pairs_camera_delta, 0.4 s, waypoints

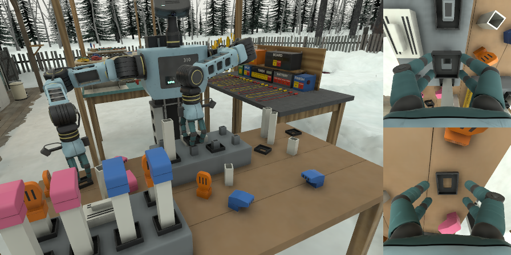R -399 159 808, 5 91 40, -61 -29 74, 63, tips 19 -40 131, 19 40 131, -19 40 131, -19 -40 131. L 6 37 807, 5 91 41, 40 35 -85, 44, tips 19 29 130, 19 -32 131, -19 -31 131, -19 29 130. Base. Camera 505, -4 -92 -40

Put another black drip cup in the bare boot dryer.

R: position x=-4 y=+5 z=+1 rotation rx=-0.3 ry=-0.4 rz=+0.4 grip=+1 thumb thumb_x=+0 thumb_y=+0 thumb_z=+0 index index_x=+0 index_y=+0 index_z=+0 middle middle_x=+0 middle_y=+0 middle_z=+0 ring ring_x=+0 ring_y=-1 ring_z=+0 | L: position x=-1 y=+6 z=+2 rotation rx=-0.3 ry=+0.0 rz=+0.2 grip=-15 thumb thumb_x=+0 thumb_y=-37 thumb_z=-17 index index_x=+0 index_y=+54 index_z=-35 middle middle_x=+0 middle_y=+55 middle_z=-36 ring ring_x=+0 ring_y=-53 ring_z=-35 | base forward=+0 left=+0 turn_left=+0.0
